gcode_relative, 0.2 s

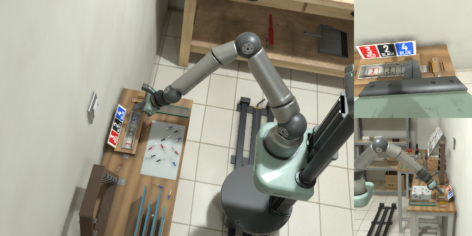R 699 -33 69, 70 0 -71, 0 -100 0, 1. Camera 445 942 1659, 4 -52 -86, -98 -17 6

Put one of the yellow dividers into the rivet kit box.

G91 G1 X0.4 Y37.2 Z-5.4 A0.0 B0.0 C0.0 S0.0
